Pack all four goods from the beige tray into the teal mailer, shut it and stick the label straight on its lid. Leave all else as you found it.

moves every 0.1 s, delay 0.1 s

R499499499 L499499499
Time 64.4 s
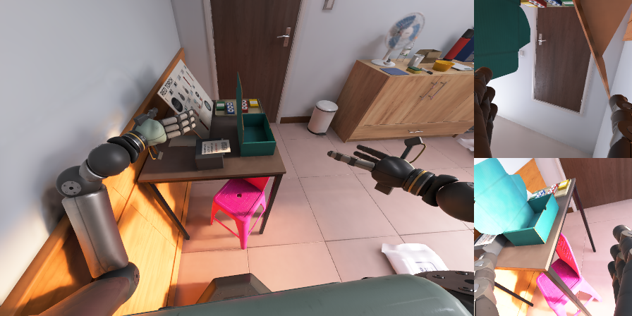C547 R587589337455529585587535534126t500425645i523574647m500574647r477574647e630508231 L445573369534507594406500534126t500576645i523426647m500426647r477426647e421633263

R499497499 L499497499
R499493499e500494501 L499493499e501494500
R499486499e501488501 L499487499e502487499
R499480499e501482501 L499481498e501481498
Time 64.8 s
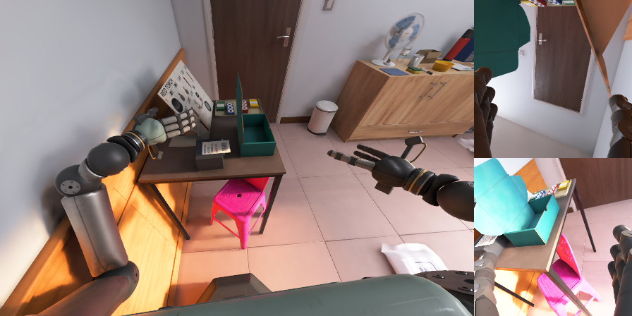C547 R587589337455529585587535534126t500425645i523574647m500574647r477574647e630508231 L445573369534507594406500534126t500576645i523426647m500426647r477426647e421632263

R499476498e500478500 L499476498e499478501
R499472498e498474498 L499471499e496475505
R499472499e498475498 L499473499e497475505
R499476499e499478500 L499477499e499478501
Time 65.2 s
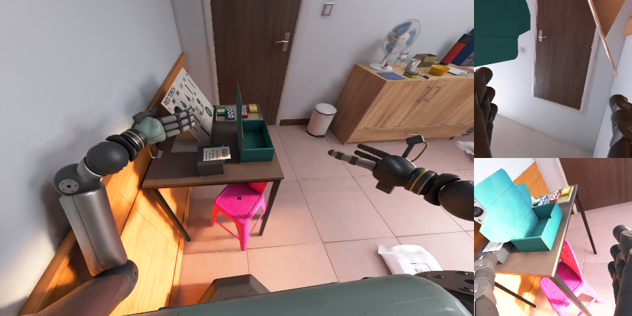C547 R587588337455529585587535534126t500425645i523574647m500574647r477574647e629507230 L445572369534507594406500534126t500576645i523426647m500426647r477426647e420632264

R500478499e501480501 L499478499e500479499
R500478499e501480501 L499478499e501479499
R499479499e501480501 L499479498e501480499
R499478499e501479501 L499478498e501479500
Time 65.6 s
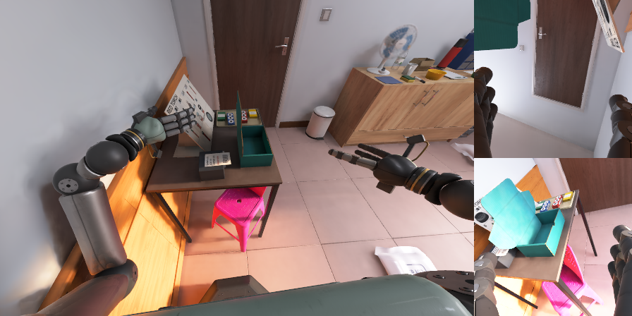C547 R587588337455529585587535534126t500425645i523574647m500574647r477574647e629507230 L445572369534507594406500534126t500576645i523426647m500426647r477426647e420632264

R499477499e500479501 L499478499e500479500
R499477499e500479501 L499478499e500479500
R499478498e500480501 L499478499e500479500
R499478498e501480501 L499478498e501479500
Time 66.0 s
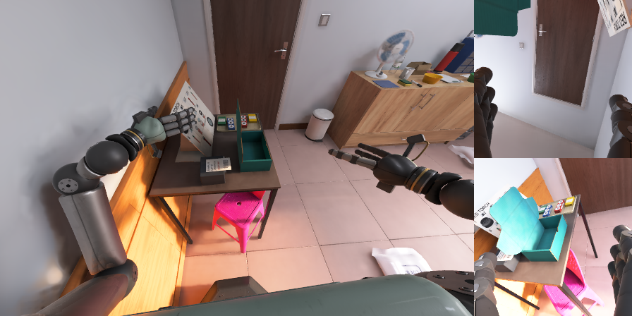C547 R587588337455529585587535534126t500425645i523574647m500574647r477574647e629507230 L445572369534507594406500534126t500576645i523426647m500426647r477426647e420632264

R499478499e501480501 L499478498e501479499
R499479499e502481502 L499480499e502480498
R499483499e503484504 L499484499e504482495
R499489499e503489504 L499489499e504487495
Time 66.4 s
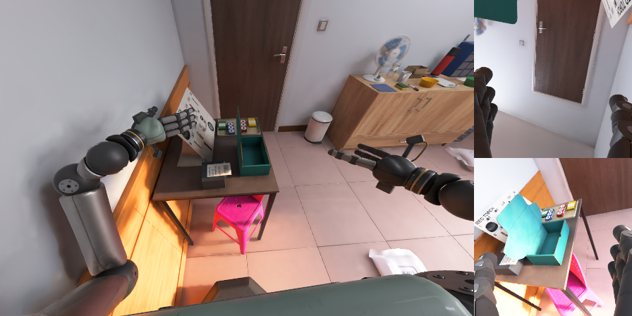C547 R587589337455529585587535534126t500425645i523574647m500574647r477574647e630508230 L445573369534507594406500534126t500576645i523426647m500426647r477426647e420632263

hold
hold
R499498499
hold
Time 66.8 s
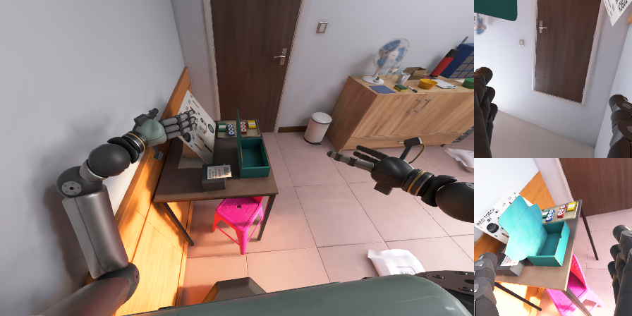C547 R587590337455529585587535534126t500425645i523574647m500574647r477574647e630508231 L445574369534508594406500534126t500576645i523426647m500426647r477426647e421633262

R499498498
hold
B501495505
B502487512
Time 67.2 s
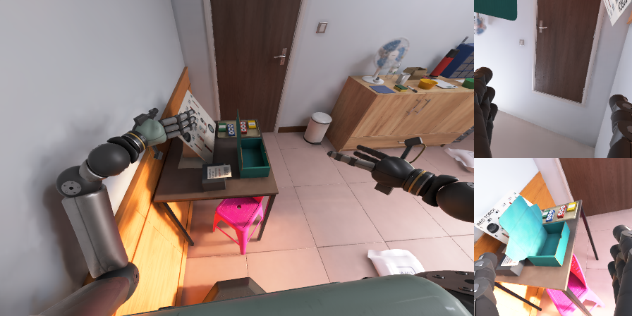C547 R587589337455529585587535534126t500425645i523574647m500574647r477574647e631508231 L445574369534507594406500534126t500576645i523426647m500426647r477426647e421633263

B503477520
B504468527
B506461534
L503498499 B507454540
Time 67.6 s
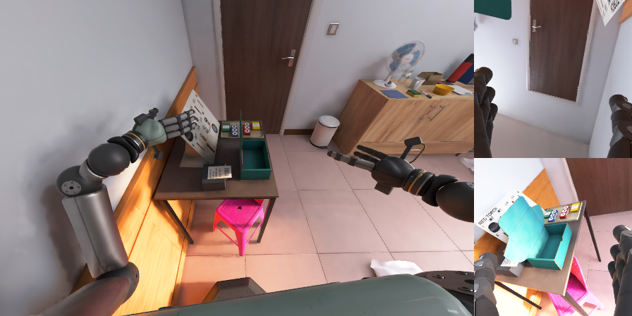C547 R587589337455529585587535534126t500425645i523574647m500574647r477574647e631508231 L445574370534507594406500534126t500576645i523426647m500426647r477426647e421633263

B508448546
B509443551
B511438556
B511436558
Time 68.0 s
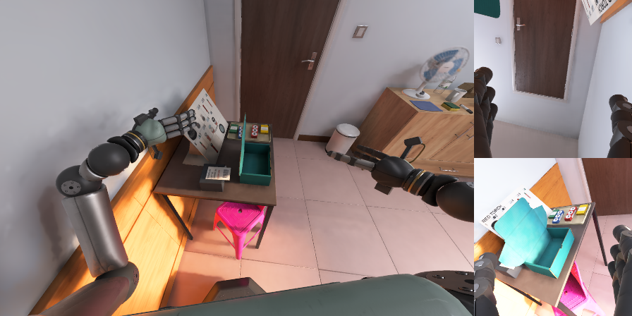C547 R587589337455529585587535534126t500425645i523574647m500574647r477574647e631508231 L445573370534507594406500534126t500576645i523426647m500426647r477426647e421632263

B512434559
B512433559
B511435558
B511436558
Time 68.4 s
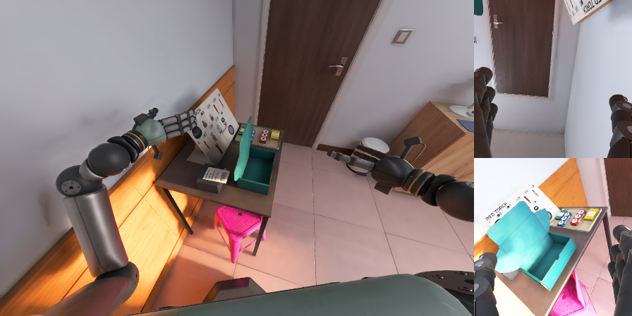C547 R587590337455529585587535534126t500425645i523574647m500574647r477574647e630508231 L445573370534508594406500534126t500576645i523426647m500426647r477426647e420632263

B510439554
B510443551
B508449546
B507455540
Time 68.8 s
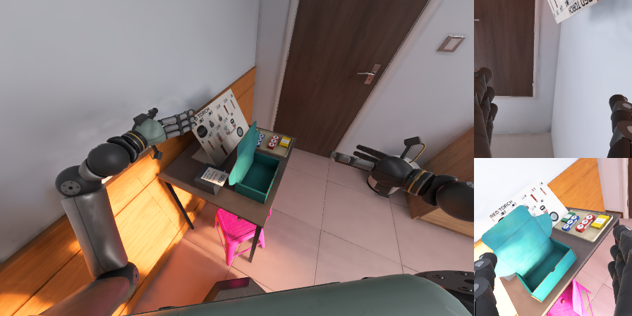C547 R586590337455529585587535534126t500425645i523574647m500574647r477574647e629508231 L445573369534508594406500534126t500576645i523426647m500426647r477426647e419632263

B506461534
B504471526
B503479519
B502487512
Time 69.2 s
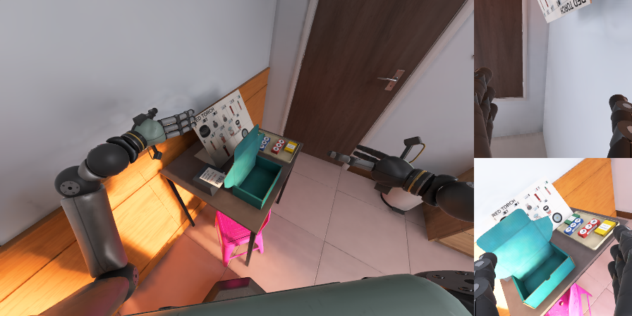C547 R586590337455529585587535534126t500425645i523574647m500574647r477574647e629508230 L444573369534508594406500534126t500576645i523426647m500426647r477426647e419632262

B501494505
B499496503
B498491507
B498484512
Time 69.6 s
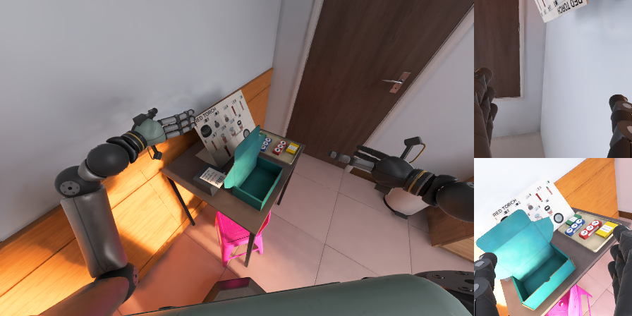C547 R587589337455529585587534534126t500425645i523574647m500574647r477574647e631508231 L445574369534507594406501534126t500576645i523426647m500426647r477426647e422632263

B498477516
B497471520
B496465525
B496460529
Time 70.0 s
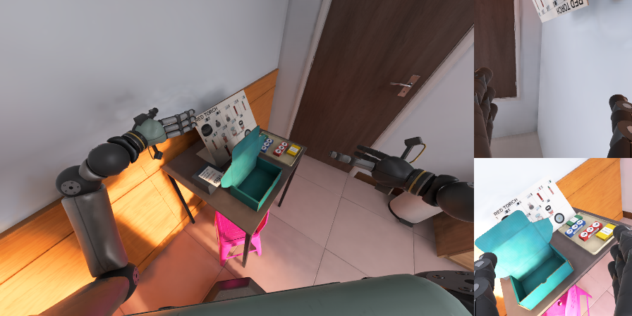C547 R587589337455529585587535534126t500425645i523574647m500574647r477574647e631508231 L445573369534507594406500534126t500576645i523426647m500426647r477426647e421632263

B496456532
B495452536
B495448539
B495443542
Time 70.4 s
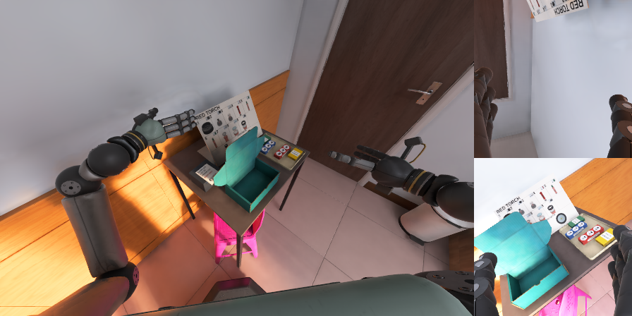C547 R587589337455529585587535534126t500425645i523574647m500574647r477574647e631508231 L445573369534507594406500534126t500576645i523426647m500426647r477426647e421632263

B495440544
B495436546
B495434548
B495432550
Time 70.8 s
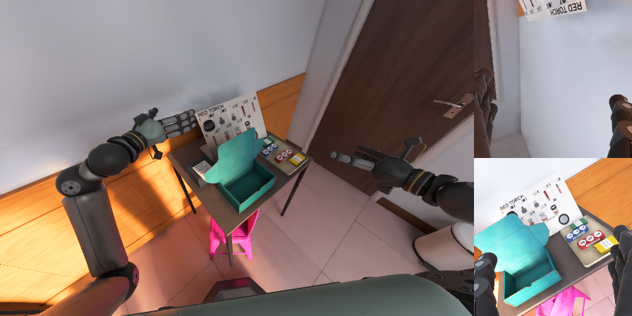C547 R587589337455529585587535534126t500425645i523574647m500574647r477574647e630508231 L445573369534507594406500534126t500576645i523426647m500426647r477426647e421632263

B494429552
B494428552
B494429551
B495431550
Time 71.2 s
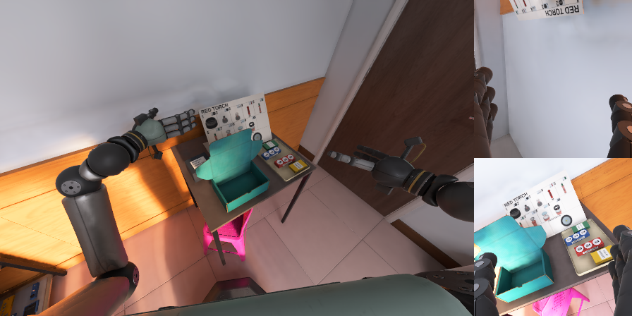C547 R587589337455529585587535534126t500425645i523574647m500574647r477574647e630508231 L445573369534507594406500534126t500576645i523426647m500426647r477426647e420632263

B495432550
B495433550
B494434549
B494438545
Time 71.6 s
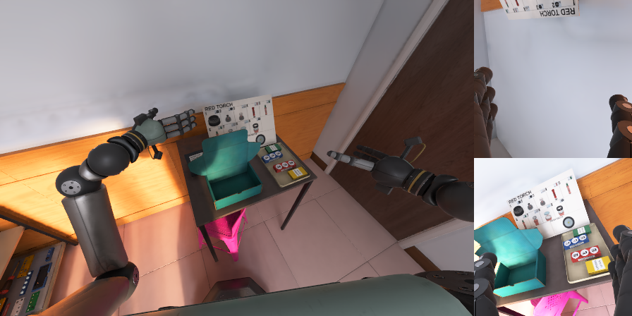C547 R586589337455529585587535534126t500425645i523574647m500574647r477574647e630508231 L445573369534508594406500534126t500576645i523426647m500426647r477426647e420632263

B495440544
B495444541
B495447538
B495451536
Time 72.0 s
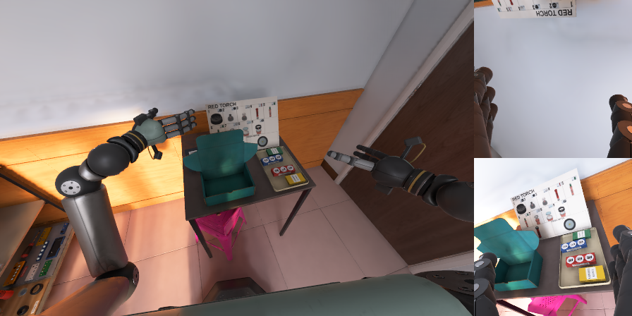C547 R586589337455529585587535534126t500425645i523574647m500574647r477574647e630508231 L445573369534507594406500534126t500576645i523426647m500426647r477426647e420632263

B496457532
B497463527
B497467524
B497473520
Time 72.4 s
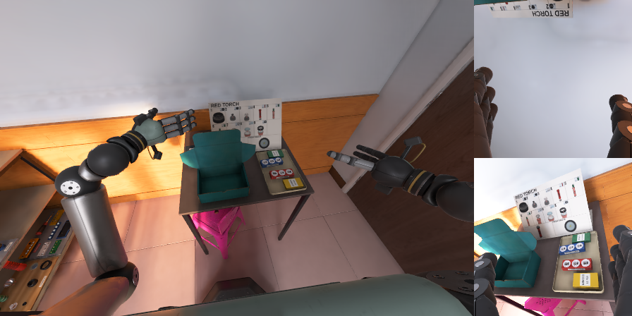C547 R586589337455529585587535534126t500425645i523574647m500574647r477574647e630508231 L445573369534507594406500534126t500576645i523426647m500426647r477426647e420632263

B497479515
B498485511
B499491507
hold
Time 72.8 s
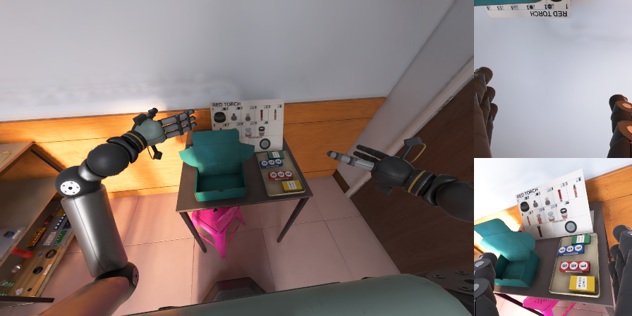C547 R586589337455529585587535534126t500425645i523574647m500574647r477574647e629508231 L445573369534507594406500534126t500576645i523426647m500426647r477426647e420632263

hold
hold
hold
hold
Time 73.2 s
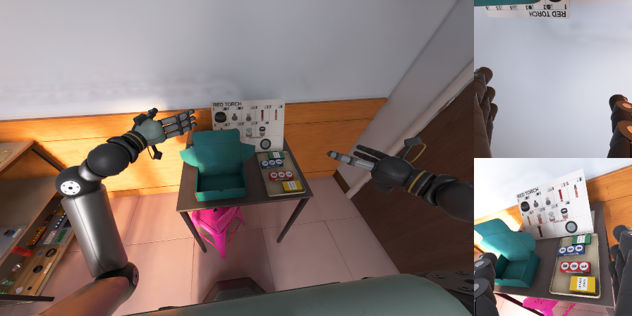C547 R587589337455529585587535534126t500425645i523574647m500574647r477574647e630508231 L445573369534507594406500534126t500576645i523426647m500426647r477426647e421632263

hold
hold
hold
hold
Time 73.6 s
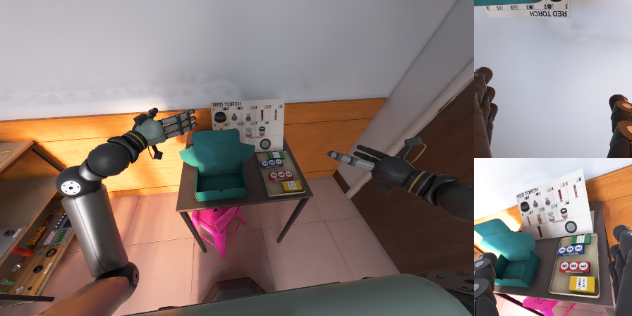C547 R587589337455529585587535534126t500425645i523574647m500574647r477574647e630508231 L445573369534507594406500534126t500576645i523426647m500426647r477426647e421632263

R499500499
R500502500499500501500
R502506501498501502500e505508499
R502510502497502503500e508513497
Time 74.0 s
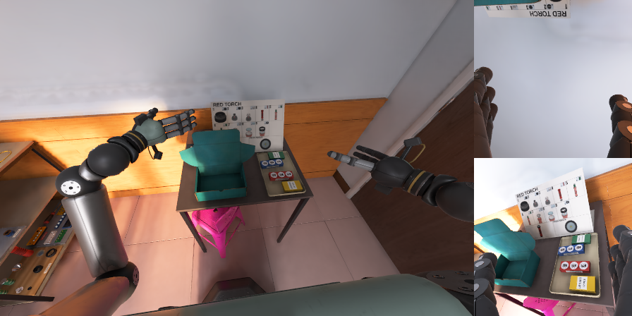C547 R587591337455529584587537534126t500425645i523574647m500574647r477574647e631510231 L445573369534507594406500534126t500576645i523426647m500426647r477426647e421632263

R503514504495503504500e510518497
R503518506493503504500e511522498
R502522508492503505500e512526500
R500526510491503506500e514531503
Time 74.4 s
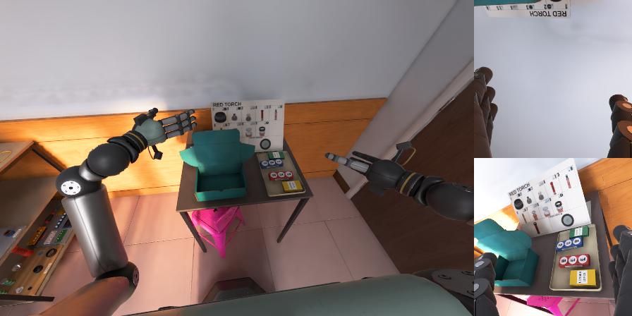C547 R589599341456534583585546526126t500425645i523574647m500574647r477574647e636519230 L445573369534507594406500534126t500576645i523426647m500426647r477426647e421632263

R498529511490503506500e514534505
R495531513489503507500e513537510
R491533515487503507500e512539514
R487533518486502506500e510541520
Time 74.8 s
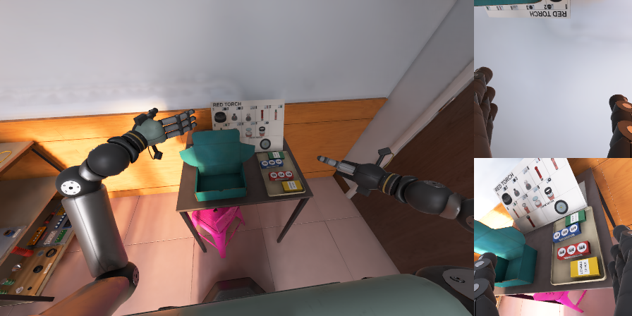C547 R587613347456543579580558514126t500425645i523574647m500574647r477574647e641535234 L445573369534507594406500534126t500576645i523426647m500426647r477426647e420632263

R483531520486501504500e508539525
R480530521485501503500e505537531
R477526522485501502500e502534537
R476523523485501500500e498529541
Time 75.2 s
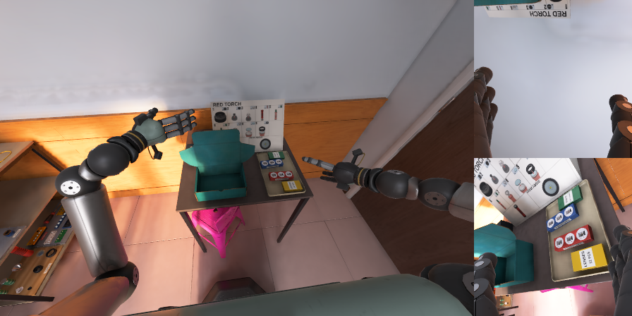C547 R578627356453556569577564500126t500425645i523574647m500574647r477574647e644551246 L445573369534508594406500534126t500576645i523426647m500426647r477426647e420632263

R476517523486500498500
R476513522487500496500
R477507521488499493500e488512548 Le500500500
R477502519490497490500e485503550
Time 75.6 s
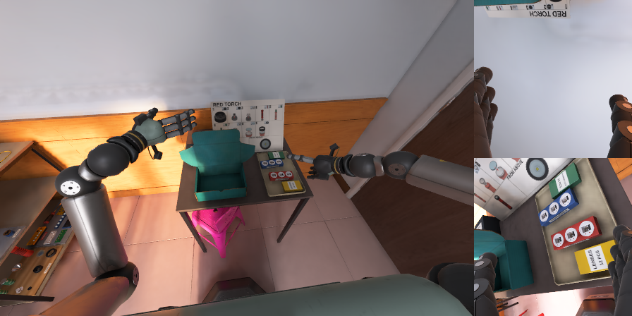C547 R569634365456570556579560488126t500425645i523574647m500574647r477574647e641559265 L445573369534508594406500534126t500576645i523426647m500426647r477426647e420632262

R477497516491495487500e481496552
R477496511492493485500e478493550
R480494507494491484500e477489545
R486491505496490483500e477484539 Le502499500
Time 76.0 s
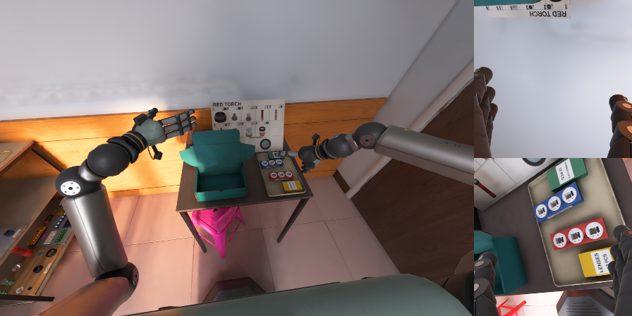C547 R560633371467584543591541491126t500425645i523574647m500574647r477574647e633557285 L445574369534508594406500534126t500576645i523426647m500426647r477426647e421633262

R491487504497490483500e476481535
R495485504498492484500e477481530
R498483504499494484500e477478526
R501484504499495486500
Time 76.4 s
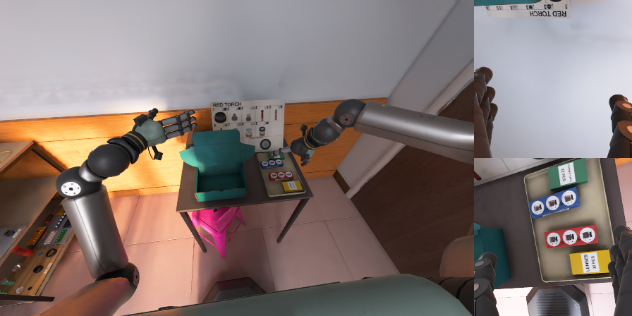C547 R558627373483591537599517502126t500425645i523574647m500574647r477574647e623547297 L445573369534507594406500534126t500576645i523426647m500426647r477426647e421632262

R502484503499496488500
R502486503500497490500
R502489502500498492500
R502493500500499495500e493492506
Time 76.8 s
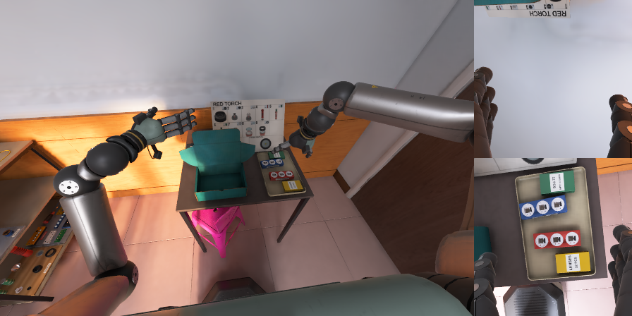C547 R559621375496593536600502506126t500425645i523574647m500574647r477574647e618542302 L445573369534507594406500534126t500576645i523426647m500426647r477426647e420632263

Re496494503
hold
hold
hold
